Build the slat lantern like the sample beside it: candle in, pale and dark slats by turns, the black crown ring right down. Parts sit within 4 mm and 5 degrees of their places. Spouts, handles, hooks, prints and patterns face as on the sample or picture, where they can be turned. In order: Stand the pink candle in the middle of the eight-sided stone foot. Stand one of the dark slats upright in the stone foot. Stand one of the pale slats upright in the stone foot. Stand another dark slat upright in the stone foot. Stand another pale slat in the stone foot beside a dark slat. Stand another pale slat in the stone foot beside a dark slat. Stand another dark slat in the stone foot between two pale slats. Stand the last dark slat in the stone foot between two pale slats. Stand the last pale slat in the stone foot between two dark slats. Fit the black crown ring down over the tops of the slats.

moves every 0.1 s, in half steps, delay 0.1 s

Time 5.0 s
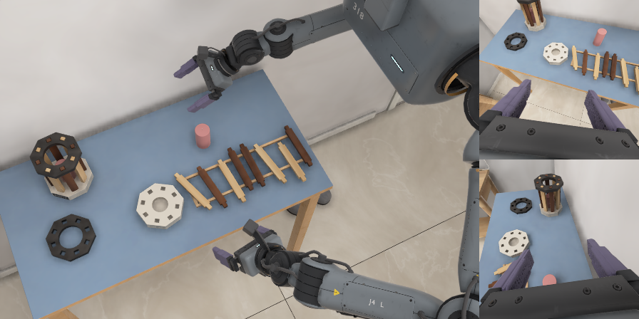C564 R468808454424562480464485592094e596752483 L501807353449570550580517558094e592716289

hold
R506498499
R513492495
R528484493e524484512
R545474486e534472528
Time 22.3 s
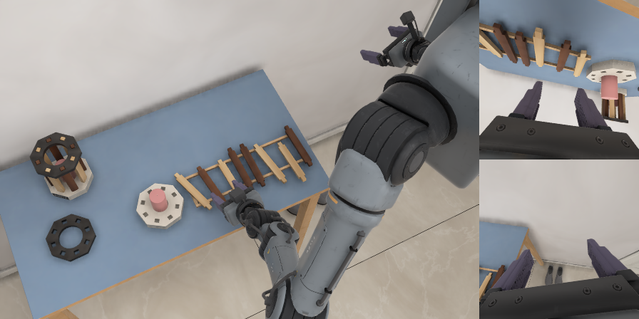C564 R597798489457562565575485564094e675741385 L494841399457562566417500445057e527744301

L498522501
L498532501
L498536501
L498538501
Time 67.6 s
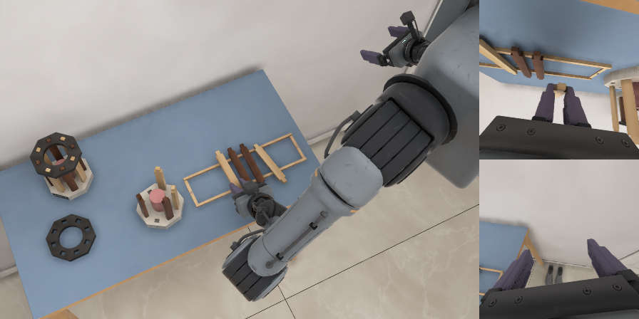C564 R597798489457562565575485564094e675741385 L502846406460564566411491455020e509745320

L445396497472520532500
L441398499469522536500
L438400498467524537500
L433406496463526537500e456428484
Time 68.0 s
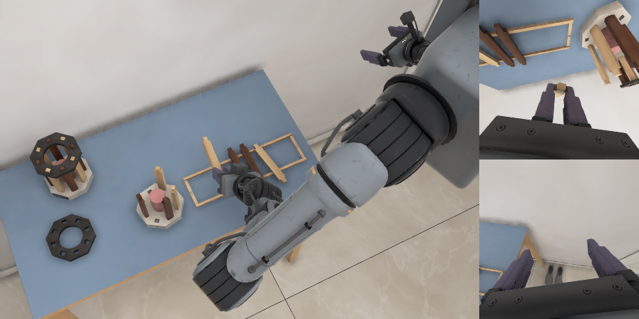C564 R597798489457562565575485564094e675741385 L490823406453567558412460475020e497730312

L428412496458530537500
L427422497455532536500
L428434494455532534500
L428448494453532531500
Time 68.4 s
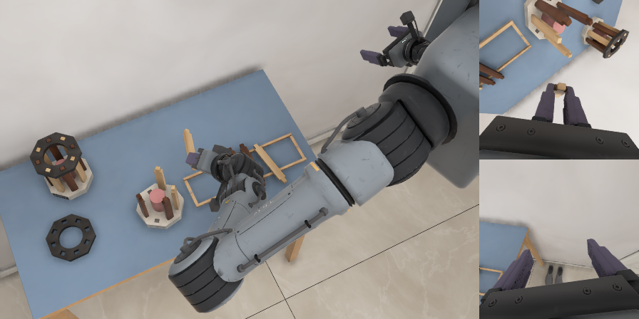C564 R597798489457562565575485564094e675741385 L474805404446570547425435512020e489715309

L428460494452532529500
L428476494451534527500
L428492494449534524500
L428506496449534519500
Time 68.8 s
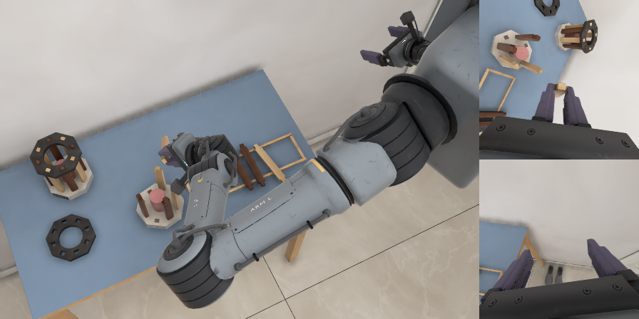C564 R597798489457562565575485564094e675741385 L458797403441573534449433554020e485707309

L430518495448536517500
L432534494449538515500
L431546492448538513500
L432560494449538510500e485520559
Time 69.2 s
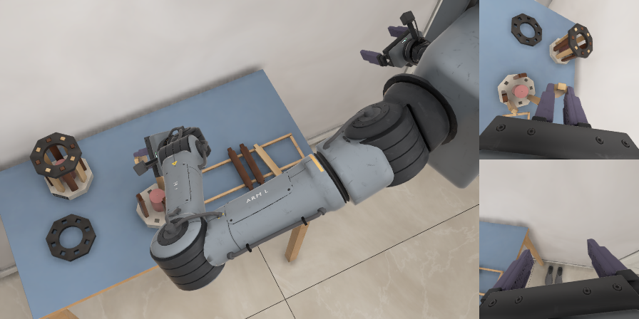C564 R597798489457562565575485564094e675741385 L442803402439576522477457587020e482708316

L436570494449538510500
L461576493453536508500
L491580491460530505500
L524566490475520504500
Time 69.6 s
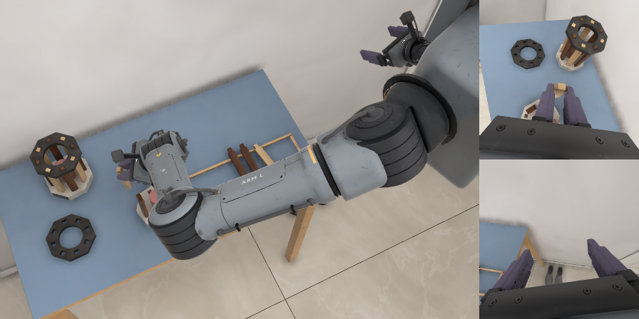C564 R597798489457562565575485564094e675741384 L431819400439578510505492600020e480714330

L545546491
L543528492498502501500
L528514497
L513506498
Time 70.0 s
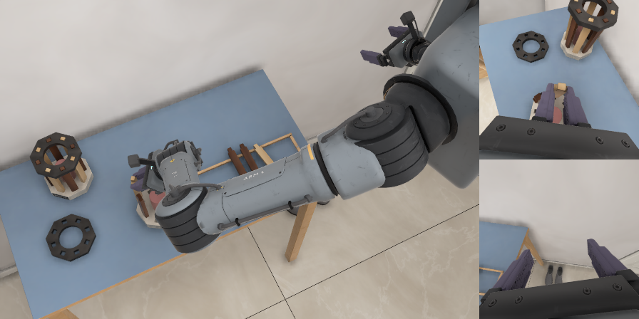C564 R597798489457563565575485564094e675741384 L439828399438578508512500599020e481719334

L504502498
hold
hold
L496506502
L495512503
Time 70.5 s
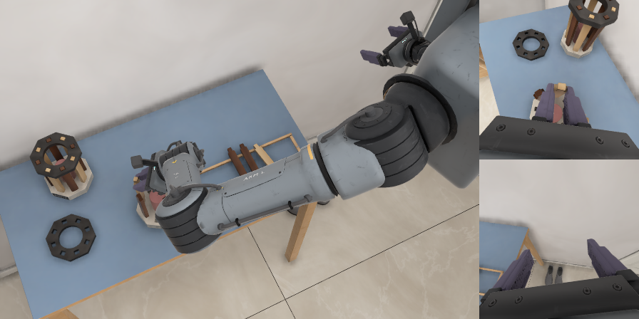C564 R597798489457562565575485564094e675741385 L440828398438578508512500599020e482719334

L497518504
L499518503
L500518500
L499518498
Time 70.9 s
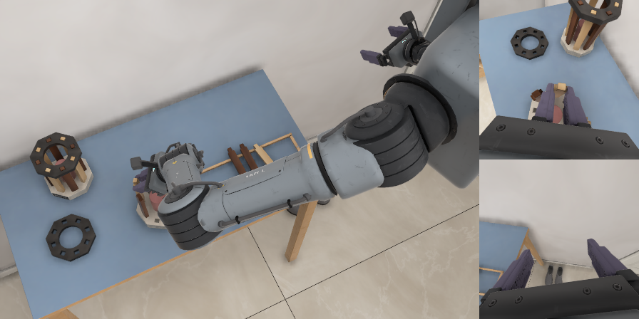C564 R597798489457562565575485564094e675741385 L439832399438578508512500599020e482721336

L500516500
L500512500
L500506500
hold
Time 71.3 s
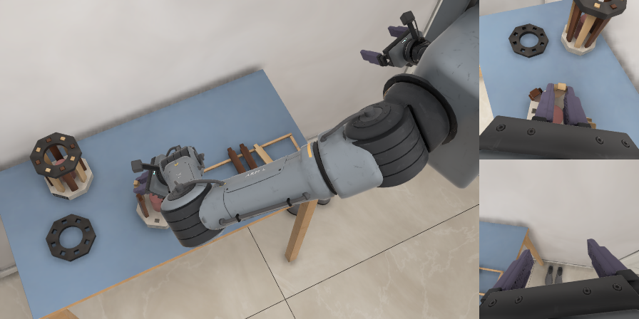C564 R597798489457562565575485564094e675741385 L439835399438578508512500599020e483723338

hold
L500502500499500498510
L500502500499500498505
hold
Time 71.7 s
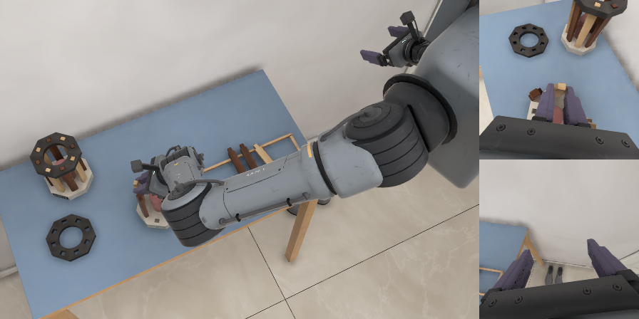C564 R597798489457562565575485564094e675741385 L439835399438578507512500599020e483723338

hold
hold
hold
L504496500
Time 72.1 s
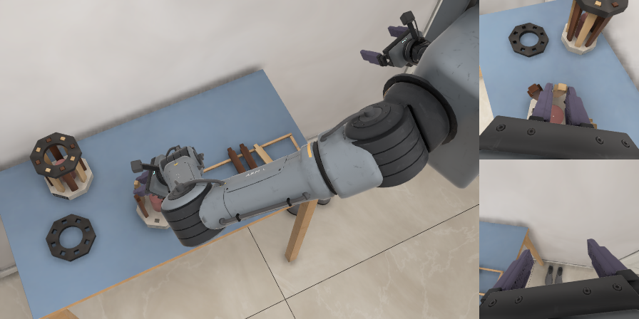C564 R597798489457562565575485564094e675741385 L439836399439579507512500599025e483723338

L511488499
L521474496
L533456494
L547446496508498498500
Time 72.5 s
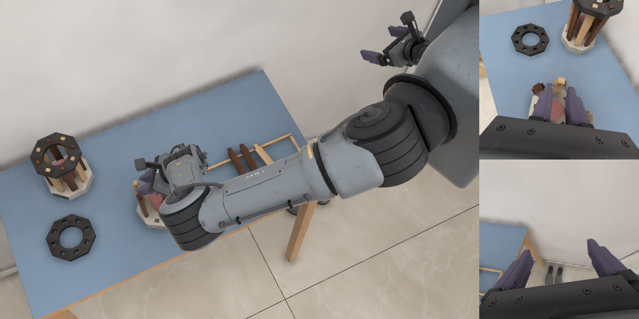C564 R597798489457562565575485564094e675741385 L442831398439579507512500599025e483722336

L561442501520492495500
L565452505532484488500
L562472511547480483500e504476451
L556486514556476478500e507482456
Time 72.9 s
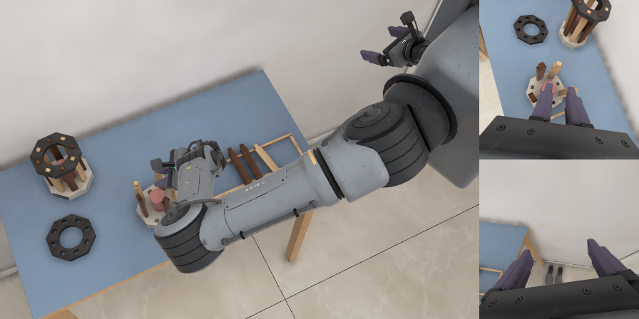C564 R597798489457562565575485564094e675741385 L455820399442580517503481598025e482716325

L554492513557474476500
L556494514554472473500
L556498514552472469500
L556502514548470467500
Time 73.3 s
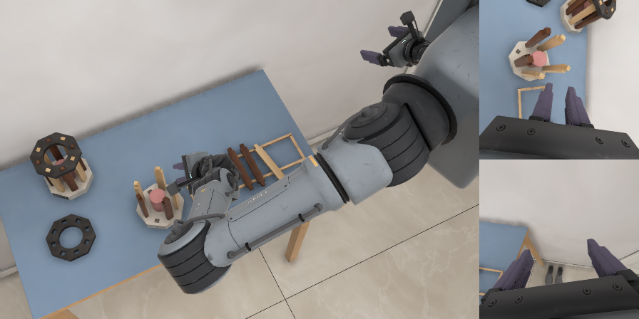C564 R597798489457562565575485564094e675741385 L468818402452578540476445580025e484713316

L557508511544470462500
L558512513542470459500
L557516511539468458500
L559520510536466457500
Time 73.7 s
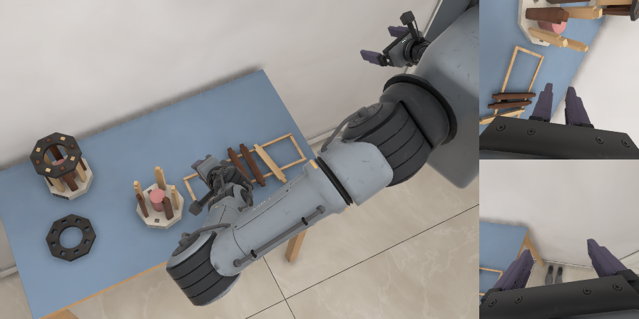C564 R597798489457562565575485564094e675741385 L481820405463574556442435549025e488716312

L562526511532464457500e514530506
L561532509529460456500
L559536510527458457500
L561542509527458457500
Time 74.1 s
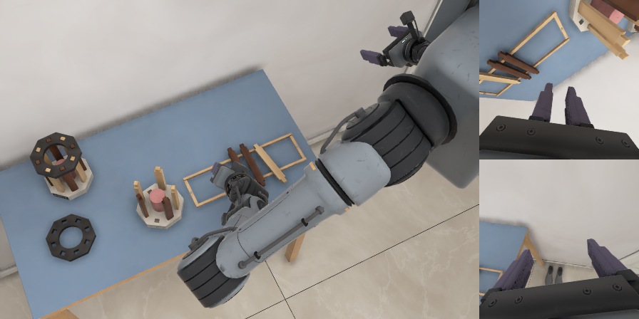C564 R597798489457562565575485564094e675741384 L494826407470571564413452513025e491723312

L560546508526456458500
L558552509524454459500
L558556509523454461500
L549558509519460468500
